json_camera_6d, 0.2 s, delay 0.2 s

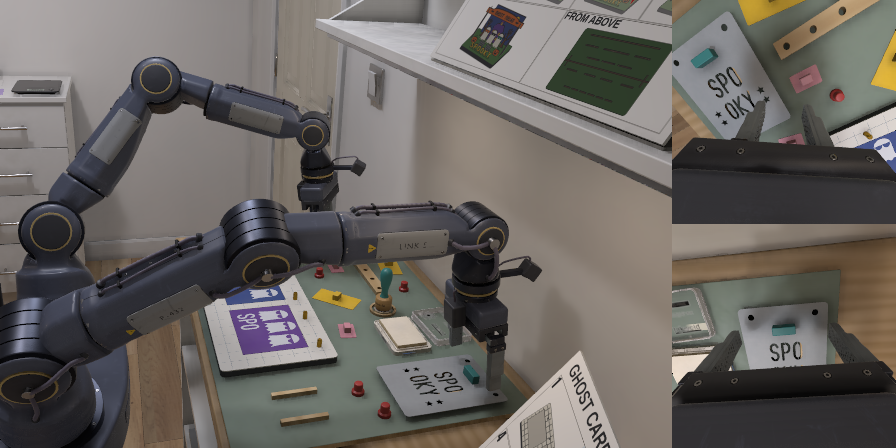R 215 211 1015, 7 90 42, 30 39 -87, 110. L -24 18 1387, 10 92 38, -29 39 -87, 46. Base. Camera 626, 7 -92 -39
{"right": {"position": [0.215, 0.211, 1.015], "rotation": [0.951, -0.185, 0.248, 0.303, 0.386, -0.871], "gripper": 0.110}, "left": {"position": [-0.024, 0.018, 1.387], "rotation": [0.952, 0.026, -0.304, -0.290, 0.394, -0.872], "gripper": 0.046}, "base": [0.000, 0.000, 0.000]}

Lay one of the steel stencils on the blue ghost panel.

{"right": {"position": [0.215, 0.211, 1.015], "rotation": [0.951, -0.185, 0.248, 0.303, 0.387, -0.871], "gripper": 0.110}, "left": {"position": [0.048, -0.006, 1.467], "rotation": [0.963, -0.247, 0.107, 0.202, 0.403, -0.892], "gripper": 0.046}, "base": [0.000, 0.000, 0.000]}
